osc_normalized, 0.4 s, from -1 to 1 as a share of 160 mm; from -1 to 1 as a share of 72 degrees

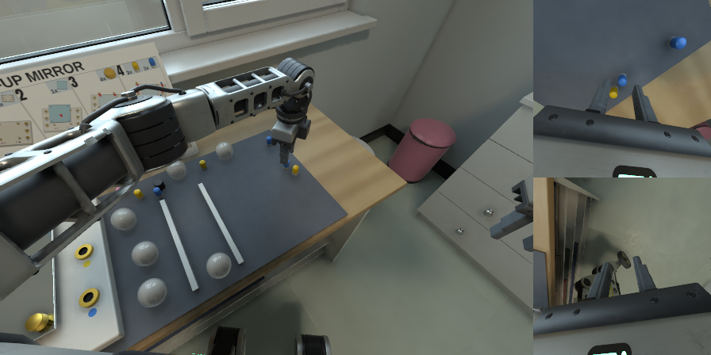R 301 -384 155, 0 0 -100, -38 -92 0, 36. L 543 -15 67, 0 0 -100, 95 -32 0, 36. Base. Head 5 52. Camera 115 6 509, 61 5 -79, 8 -100 0

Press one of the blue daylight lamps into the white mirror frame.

[0.000, 0.000, 0.000, 0.000, 0.000, 0.000, 0.35, 0.003, 0.002, -0.161, 0.000, 0.000, 0.000, 0.35, 0.000, 0.000, 0.000, 0.000, 0.000]
